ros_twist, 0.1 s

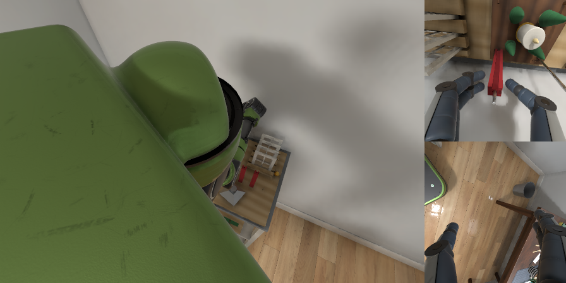R 340 -316 111, 40 -15 -90, 85 -31 43, 126, tips 0 -75 146, 12 74 147, -12 74 147. L 473 650 168, 25 16 -96, -67 74 -5, 35, tips 0 27 145, 12 -26 147, -12 -26 147. Base. Head 68 55. Camera 60 69 998, 22 54 -82, 93 -38 0

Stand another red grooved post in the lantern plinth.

right_twist: {linear: {x: 0.000, y: 0.000, z: 0.000}, angular: {x: 0.00, y: 0.00, z: 0.00}}
right_gripper: {position: 0.126}
right_thumb: {thumb_x: 0.000, thumb_y: 0.000, thumb_z: 0.000}
right_index: {index_x: 0.000, index_y: 0.000, index_z: 0.000}
right_middle: {middle_x: 0.000, middle_y: 0.000, middle_z: 0.000}
left_twist: {linear: {x: -0.074, y: -0.058, z: 0.151}, angular: {x: 0.17, y: 0.41, z: -0.81}}
left_gripper: {position: 0.035}
left_thumb: {thumb_x: 0.000, thumb_y: 0.000, thumb_z: 0.000}
left_index: {index_x: 0.000, index_y: 0.000, index_z: 0.000}
left_middle: {middle_x: 0.000, middle_y: 0.000, middle_z: 0.000}
cmd_vel: {linear: {x: 0.000, y: 0.000}, angular: {z: 0.00}}
head: {pan: 0.00, tilt: 0.00}
